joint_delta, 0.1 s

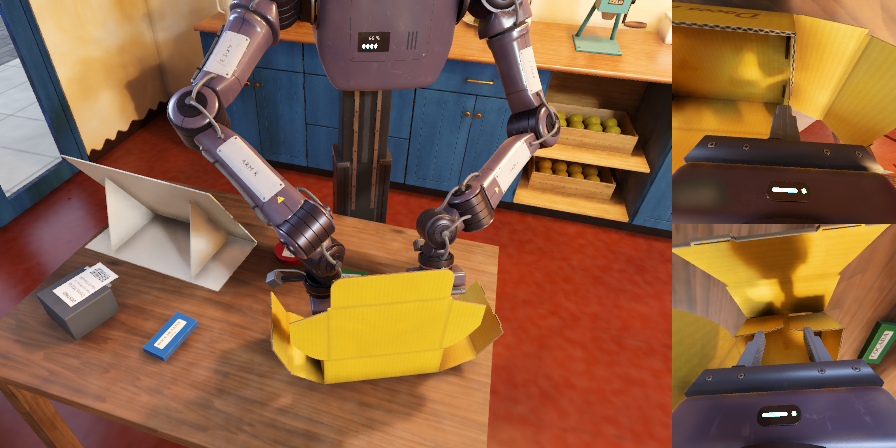R joints 56 33 -83 74 -69 -23 35, 479 -176 87, 0 0 -100, -100 0 0, 55. L joints 25 23 -58 85 -31 -63 87, 490 53 80, 39 -1 -92, 1 100 0, 0. Torso joints 893. Base. Camera 1070 -226 844, -77 10 -63, 12 99 1

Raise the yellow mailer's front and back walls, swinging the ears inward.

R488505494505518494498501 L501496503489495503498501 T499
